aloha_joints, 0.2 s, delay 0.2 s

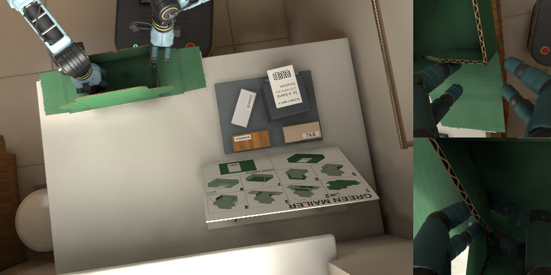R joints 25 24 -48 87 32 -85 -62, 450 -140 819, 7 1 -100, -22 97 -1, 0, tips 18 -2 130, 19 13 128, -19 8 129, -19 -6 128. L joints 12 30 -59 115 14 -80 63, 345 60 841, 28 -13 -95, -96 -1 -28, 45, tips 19 31 131, 19 -30 131, -19 -31 131, -19 31 131. Torso joints 811. Base. Camera 752 208 2134, -12 0 -99, -3 100 0
[0.203, 0.531, -1.038, 2.004, 0.250, -1.389, 1.099, 0.40, 0.019, 0.031, 0.131, 0.019, -0.030, 0.131, -0.019, -0.031, 0.131, -0.019, 0.031, 0.131, 0.433, 0.416, -0.832, 1.515, 0.555, -1.482, -1.083, 0.00, 0.018, -0.002, 0.130, 0.019, 0.013, 0.128, -0.019, 0.008, 0.129, -0.019, -0.006, 0.128, 0.811, 0.000, 0.000, 0.000]

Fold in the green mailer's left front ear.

[0.333, 0.497, -1.104, 1.924, 0.448, -1.352, 0.802, 0.42, 0.019, 0.031, 0.130, 0.019, -0.032, 0.131, -0.019, -0.031, 0.131, -0.019, 0.032, 0.131, 0.422, 0.409, -0.836, 1.488, 0.548, -1.444, -1.083, 0.00, 0.020, 0.009, 0.126, 0.019, -0.004, 0.120, -0.019, -0.004, 0.123, -0.019, 0.004, 0.123, 0.810, 0.000, 0.000, 0.000]
